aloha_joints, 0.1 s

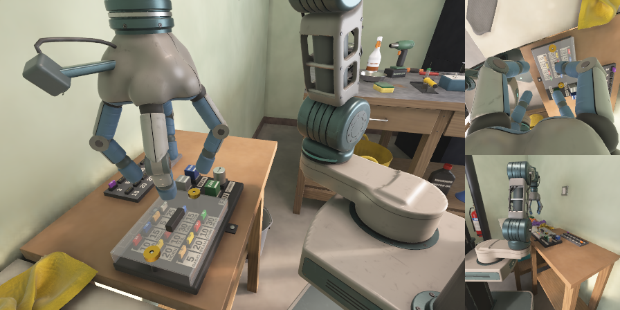R joints 5 -88 12 77 1 91 115, 273 358 217, 0 0 -100, 83 -55 0, 70, tips 0 -44 157, 44 0 157, 0 44 157, -44 0 157. Torso joints 528. Base. Camera 20 482 387, 63 -60 -50, -69 -72 -2
[0.085, -1.533, 0.212, 1.346, 0.024, 1.587, 2.007, 0.43, 0.000, -0.044, 0.157, 0.044, 0.000, 0.157, 0.000, 0.044, 0.157, -0.044, 0.000, 0.157, 0.528, 0.000, 0.000, 0.000]

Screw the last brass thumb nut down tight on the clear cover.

done
